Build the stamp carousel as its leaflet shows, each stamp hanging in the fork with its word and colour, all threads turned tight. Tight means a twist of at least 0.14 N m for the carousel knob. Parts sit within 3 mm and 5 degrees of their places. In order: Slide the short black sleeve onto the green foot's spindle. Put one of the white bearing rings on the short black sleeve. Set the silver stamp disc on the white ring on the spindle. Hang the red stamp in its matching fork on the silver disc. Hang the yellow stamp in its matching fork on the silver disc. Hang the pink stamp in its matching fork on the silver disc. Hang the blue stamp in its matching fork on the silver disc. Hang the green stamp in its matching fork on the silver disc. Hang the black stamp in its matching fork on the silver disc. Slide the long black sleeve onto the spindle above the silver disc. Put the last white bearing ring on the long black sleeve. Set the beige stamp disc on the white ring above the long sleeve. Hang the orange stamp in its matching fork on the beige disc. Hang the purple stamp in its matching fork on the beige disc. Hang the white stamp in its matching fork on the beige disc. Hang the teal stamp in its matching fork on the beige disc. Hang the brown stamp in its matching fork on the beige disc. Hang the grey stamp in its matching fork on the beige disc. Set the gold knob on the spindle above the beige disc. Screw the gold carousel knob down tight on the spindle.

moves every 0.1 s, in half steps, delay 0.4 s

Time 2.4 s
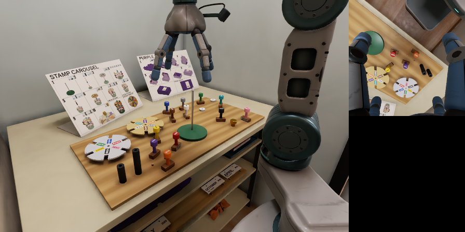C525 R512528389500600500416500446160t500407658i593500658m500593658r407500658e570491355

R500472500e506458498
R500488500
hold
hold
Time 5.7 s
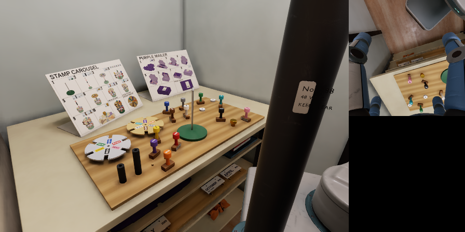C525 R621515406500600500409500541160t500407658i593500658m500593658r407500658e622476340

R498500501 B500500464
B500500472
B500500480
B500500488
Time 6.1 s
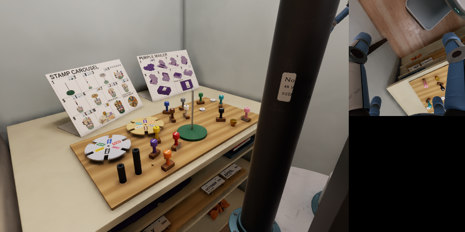C525 R638515398500600500417500556160t500407658i593500658m500593658r407500658e629476332

R498500501 B501500495
B509500500
B524500501
R504502505 B539500501
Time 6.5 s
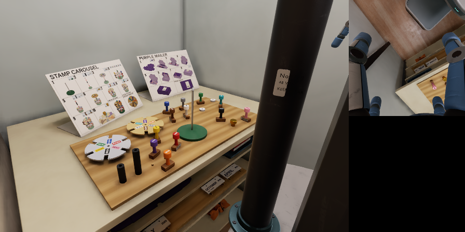C525 R646515393500600500422500562160t500407658i593500658m500593658r407500658e631476328

B547500500
B549500500
B544500500
B533500500
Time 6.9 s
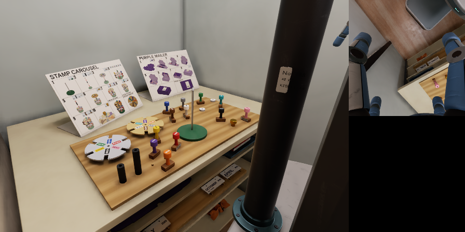C525 R650515398500600500422500563160t500407658i593500658m500593658r407500658e635476331

B518500500
B505500503
B500500508
B501500516
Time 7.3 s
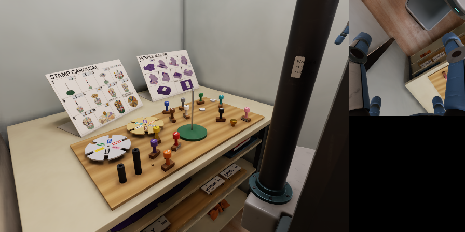C525 R664515415500600500422500563160t500407658i593500658m500593658r407500658e648476347

B504500524
B505500532
R498500501 B506500539
B507500545
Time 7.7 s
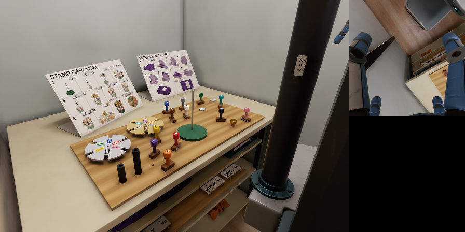C525 R663515417500600500421500562160t500407658i593500658m500593658r407500658e650476352

B508500551
B509501557
B510501562
R498500501 B510501566
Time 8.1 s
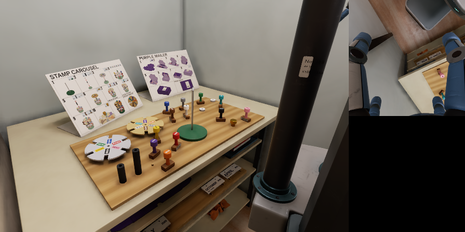C525 R654515425500600500415500553160t500407658i593500658m500593658r407500658e649476358

B511501570
B511501574
B512501577
B512501579
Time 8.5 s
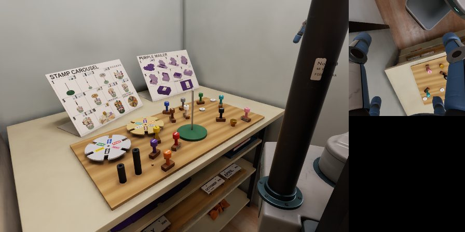C525 R637515437500600500407500537160t500407658i593500658m500593658r407500658e644476369

B513501581
B513501581
B513501581
B512501580
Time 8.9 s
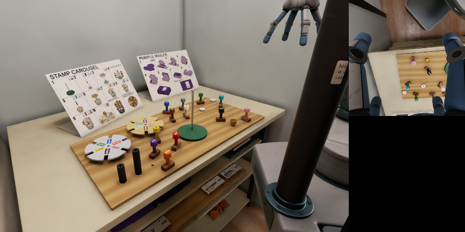C525 R612515447500600500401500514160t500407658i593500658m500593658r407500658e635476382

B512501578
B512501576
B511501573
B510501569
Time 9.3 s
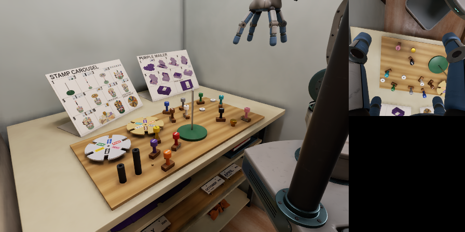C525 R587515450500600500400500492160t500407658i593500658m500593658r407500658e622476393

B510501564
B510501559
B509501554
B507501548
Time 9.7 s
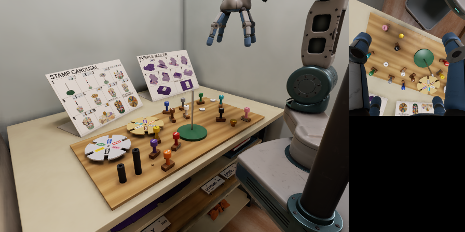C525 R556515447500600500406500466160t500407658i593500658m500593658r407500658e607476400

B506501541
B505501534
R501500502 B504501528
B503501521
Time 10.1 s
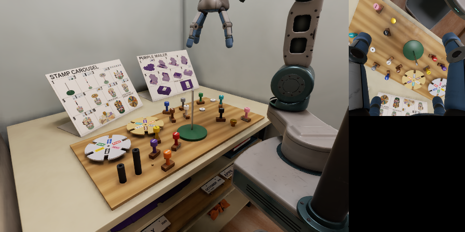C525 R537515440500600500414500449160t500407658i593500658m500593658r407500658e594476404

B502501513
R503500501
hold
hold
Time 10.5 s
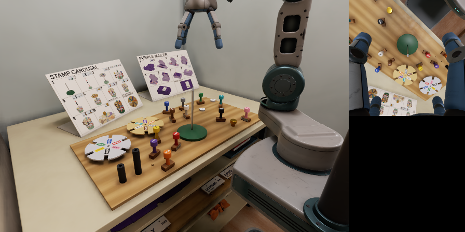C525 R526515435500600500419500441160t500407658i593500658m500593658r407500658e587476404

hold
R498500501
hold
hold
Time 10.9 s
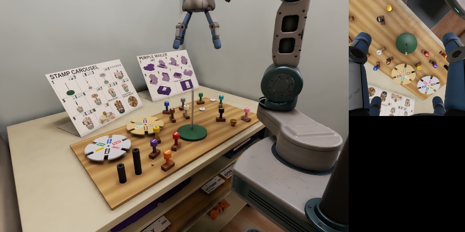C525 R525515434500600500420500440160t500407658i593500658m500593658r407500658e585476405

R493508492t500504500i496500500m500496500r504500500 B500500500
R485516482500502500500t500512500i488500500m500488500r512500500
R476526470500504500500t500512500
R467536463500508500500t500511499i489500499m500489499r511500499
R460542455500512500500t500511499i489500499m500490499r511500499
R456544450500514500500t500512500i489500500m500489500r511500500
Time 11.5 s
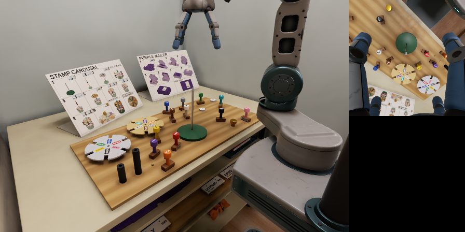C525 R525515434500600500420500440160t500408658i592500658m500592658r408500658e585476404

R455544448500514500500t500513500i488500500m500488500r512500500
R456544450498516501500t500513500i488500500m500488500r512500500
R456544450498516501500t500512500i488500500m500488500r512500500
R455544448501516502500t500512500i488500500m500488500r512500500
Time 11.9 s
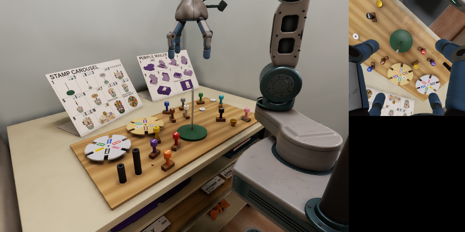C525 R518523426500600500417500445134t500424657i577500657m500577657r423500657e584476403

R455544446501516502500t500512500i488500500m500488500r512500500
R455544448500516500500t500512500i488500500m500488500r512500500
R455544448498518501500t500512500i488500500m500488500r512500500
R455544448499518503500t500512500i488500500m500488500r512500500
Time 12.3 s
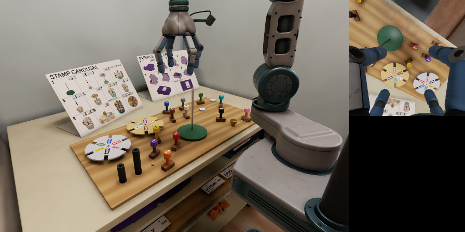C525 R508533415501600500411501455103t500441657i563500657m500563657r437500657e578476402

R456544450501516502500t500512500i488500500m500488500r512500500
R456544450500516500500t500511500i488500500m500488500r512500500
R455544448498516501500t500505500i488500500m500488500r512500500
R455544448499516503500t500501500i499500500m500499500r501500500
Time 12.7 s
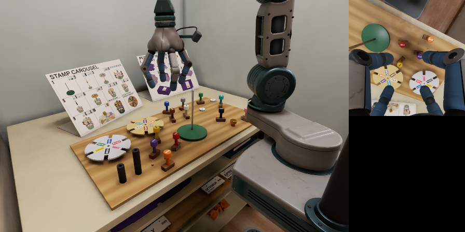C525 R498543404501600500406501467074t500456657i549500658m500549658r451500658e570477401

R456544450501516502500t500505499i494500498m500494498r506500498
R456546450500518500500t500502500i496500500m500495500r504500500
R456548450498518501500t500503499i493500498m500493498r507500498
R457548452499516503500t500507497i487500496m500488496r513500496
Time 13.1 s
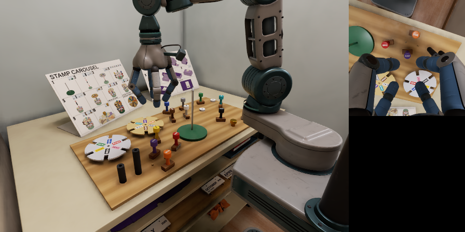C525 R488552393501600500402501479046t500469657i534500658m500535658r466500658e559478398

R459548451501514502500t500501500i498500500m500498500r502500500
R459550451500514500500t500503499i496500499m500495499r504500499
R459554453498516501500t500496502i506500503m500505503r494500503
R463556458499516503500
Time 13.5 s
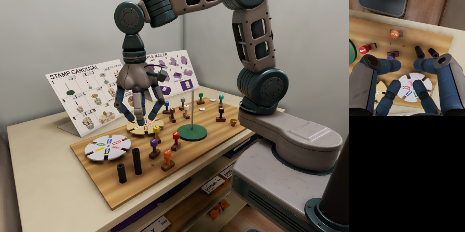C525 R478563382501600500400501492038t500472657i529500657m500529657r471500657e547481393

R471552466501512502500i504500502r496500502e461528480
R478548474501508502500
R489540487t500499500m500501500
R495528493
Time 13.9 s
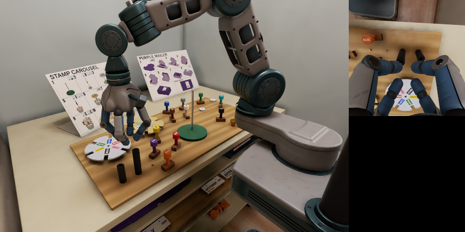C525 R469574371501600500400501504030t500475656i524500656m500524656r476500656e535485387

R499514498
hold
hold
hold
